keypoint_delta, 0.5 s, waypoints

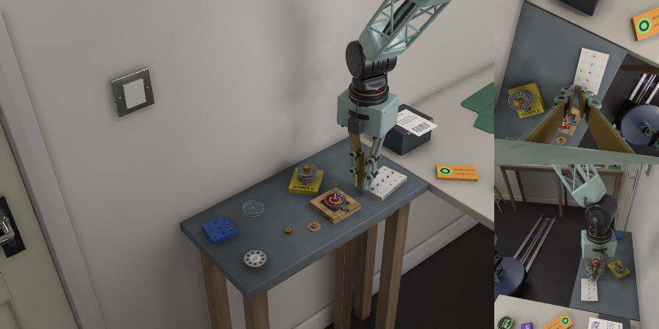R 229 946 1177, 0 100 0, 78 0 -63, 12. Camera 990, -4 60 80, 100 7 0

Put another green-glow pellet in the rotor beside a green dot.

R500510500
